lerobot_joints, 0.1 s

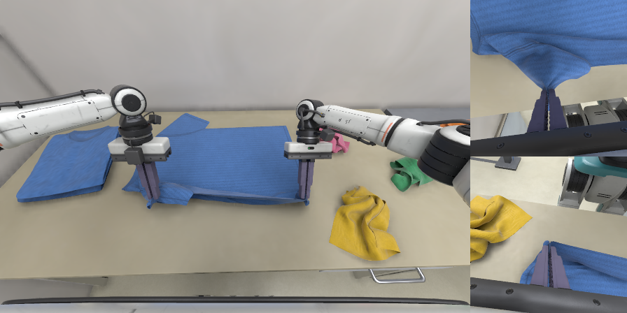R joints 76 27 -96 61 -74 106 -146, 410 -221 867, -63 -1 -78, -2 100 0, 4. L joints 83 46 -93 97 101 -97 52, 383 234 919, -38 0 -93, 1 -100 -1, 4. Torso joints 403. Base. Head 0 50. Camera 147 0 1368, 64 0 -77, 0 -100 0
{"right_j1.pos": 75.8, "right_j2.pos": 27.3, "right_j3.pos": -95.5, "right_j4.pos": 60.9, "right_j5.pos": -74.0, "right_j6.pos": 106.1, "right_j7.pos": -146.2, "right_grip.pos": 3, "left_j1.pos": 82.9, "left_j2.pos": 46.1, "left_j3.pos": -92.7, "left_j4.pos": 96.5, "left_j5.pos": 101.3, "left_j6.pos": -97.2, "left_j7.pos": 51.7, "left_grip.pos": 3, "t1.pos": 403.0, "forward.pos": 0.0, "left.pos": 0.0, "turn_left.pos": 0.0, "pan.pos": 0.1, "tilt.pos": 50.0}

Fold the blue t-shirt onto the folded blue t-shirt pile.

{"right_j1.pos": 73.9, "right_j2.pos": 25.8, "right_j3.pos": -96.3, "right_j4.pos": 58.0, "right_j5.pos": -72.8, "right_j6.pos": 108.3, "right_j7.pos": -147.2, "right_grip.pos": 1, "left_j1.pos": 82.0, "left_j2.pos": 47.0, "left_j3.pos": -95.7, "left_j4.pos": 98.0, "left_j5.pos": 103.7, "left_j6.pos": -95.6, "left_j7.pos": 52.2, "left_grip.pos": 1, "t1.pos": 400.6, "forward.pos": 0.0, "left.pos": 0.0, "turn_left.pos": 0.0, "pan.pos": 0.0, "tilt.pos": 50.0}
